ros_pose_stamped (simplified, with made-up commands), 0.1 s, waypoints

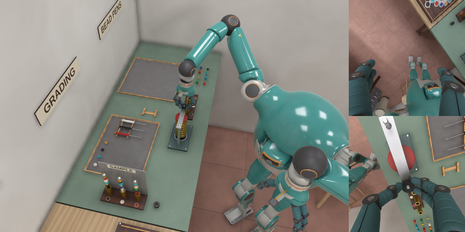R 295 -441 189, -1 -1 -100, 51 -86 0, 16, tips 0 -16 145, 12 16 146, -12 18 147. L 431 218 444, 0 0 -100, 0 -100 0, 126, tips 0 75 145, 12 -74 147, -12 -74 147. Base. Camera 878 341 1222, -37 -55 -75, -84 54 2
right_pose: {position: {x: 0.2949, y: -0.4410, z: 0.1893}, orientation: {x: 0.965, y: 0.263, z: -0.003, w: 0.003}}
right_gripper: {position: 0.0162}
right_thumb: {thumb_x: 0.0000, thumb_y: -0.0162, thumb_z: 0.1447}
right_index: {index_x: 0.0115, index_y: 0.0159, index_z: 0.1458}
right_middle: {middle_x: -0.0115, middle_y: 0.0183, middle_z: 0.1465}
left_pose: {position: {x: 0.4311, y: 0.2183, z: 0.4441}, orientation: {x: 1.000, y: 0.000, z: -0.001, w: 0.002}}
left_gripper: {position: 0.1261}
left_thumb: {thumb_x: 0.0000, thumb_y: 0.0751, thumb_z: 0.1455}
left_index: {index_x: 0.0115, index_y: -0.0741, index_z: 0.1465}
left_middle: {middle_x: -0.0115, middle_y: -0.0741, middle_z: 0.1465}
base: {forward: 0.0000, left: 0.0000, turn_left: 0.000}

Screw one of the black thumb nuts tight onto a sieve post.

right_pose: {position: {x: 0.2953, y: -0.4423, z: 0.1894}, orientation: {x: 0.999, y: -0.054, z: 0.001, w: 0.003}}
right_gripper: {position: 0.0022}
right_thumb: {thumb_x: 0.0000, thumb_y: 0.0155, thumb_z: 0.1267}
right_index: {index_x: 0.0115, index_y: -0.0061, index_z: 0.1357}
right_middle: {middle_x: -0.0115, middle_y: -0.0096, middle_z: 0.1336}
left_pose: {position: {x: 0.4306, y: 0.2181, z: 0.4443}, orientation: {x: 1.000, y: 0.000, z: 0.000, w: 0.000}}
base: {forward: -0.0002, left: 0.0001, turn_left: 0.000}
